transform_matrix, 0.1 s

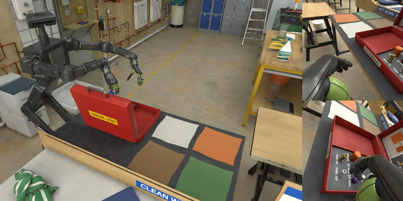R 560 -1 138, 0 1 -100, 82 -57 0, 57, tips 15 11 125, 23 83 125, 6 83 125, -10 40 66, -22 39 59. L 642 189 129, -19 -58 -79, -96 29 2, 96, tips 15 12 123, 21 -106 124, 4 -106 125, -13 -107 122, -28 -104 102. Base. Camera 1242 -1271 996, -24 79 -56, 95 30 1
right matrix: 0.565 0.825 0.005 0.560 0.825 -0.565 0.014 -0.001 0.014 -0.004 -1.000 0.138; gripper: 0.057; thumb: 0.015 0.011 0.125; index: 0.023 0.083 0.125; middle: 0.006 0.083 0.125; ring: -0.010 0.040 0.066; little: -0.022 0.039 0.059
left matrix: -0.220 -0.957 -0.191 0.642 -0.759 0.291 -0.582 0.189 0.612 0.017 -0.790 0.129; gripper: 0.096; thumb: 0.015 0.012 0.123; index: 0.021 -0.106 0.124; middle: 0.004 -0.106 0.125; ring: -0.013 -0.107 0.122; little: -0.028 -0.104 0.102
base: 0.000 0.000 0.000

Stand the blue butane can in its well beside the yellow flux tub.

right matrix: 0.517 0.856 -0.005 0.537 0.856 -0.517 0.012 0.017 0.008 -0.010 -1.000 0.138; gripper: 0.058; little: -0.021 0.039 0.059
left matrix: -0.220 -0.957 -0.191 0.642 -0.760 0.290 -0.581 0.189 0.612 0.017 -0.791 0.129
